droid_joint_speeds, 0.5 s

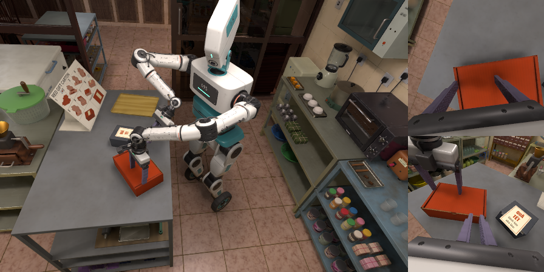R joints 106 18 -124 130 38 -80 125, 462 -69 128, 73 2 -68, 3 -100 0, 20. L joints 98 9 -115 61 102 -69 51, 602 79 89, 14 2 -99, 2 -100 -2, 109. Torso joints 385. Base. Camera 828 751 1073, -49 -50 -71, -78 62 9

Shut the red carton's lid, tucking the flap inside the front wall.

[0.01, 0.04, -0.02, 0.02, -0.02, 0.01, 0.00, 0.85, 0.01, -0.01, -0.01, 0.00, -0.01, -0.01, 0.02, 0.14, -0.002, 0.000, 0.000, 0.000]
